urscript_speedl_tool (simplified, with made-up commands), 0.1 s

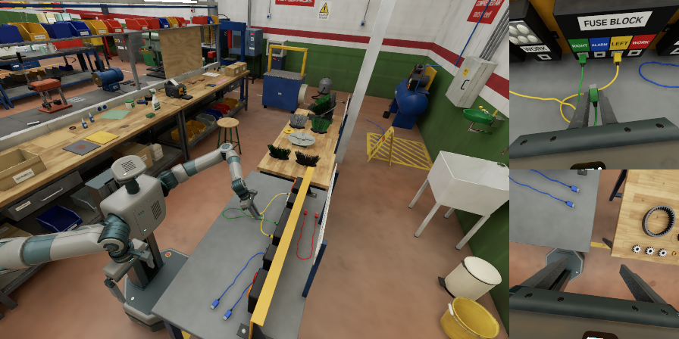R -390 846 431, 0 100 0, -37 0 -93, 128. L 73 1097 990, 48 87 -12, -25 0 -97, 21. Base. Camera 1210, 3 59 81, 100 -5 0

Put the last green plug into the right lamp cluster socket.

right: speedl(in_tool([0.000, 0.003, 0.001, 0.00, 0.00, 0.00]), a=5)
right: rq_move(0)
left: speedl(in_tool([0.005, 0.235, -0.004, -0.01, -0.04, 0.12]), a=5)
left: rq_move(255)
set_base([0.000, 0.000, 0.00])
